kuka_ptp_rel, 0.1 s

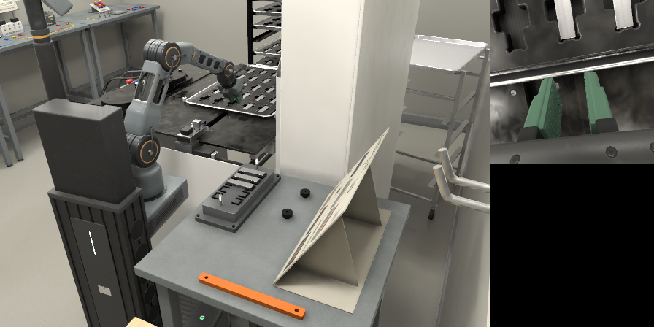R joints 13 25 93 6 31 -11, 626 -116 993, 52 -6 -85, -12 -99 0, 27. Torso joints 448. Base. Camera -981 -821 1660, 80 34 -49, 37 -93 -3

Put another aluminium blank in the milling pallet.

PTP_REL {A1 -0.06, A2 2.58, A3 -2.94, A4 0.59, A5 -0.07, A6 -0.65}
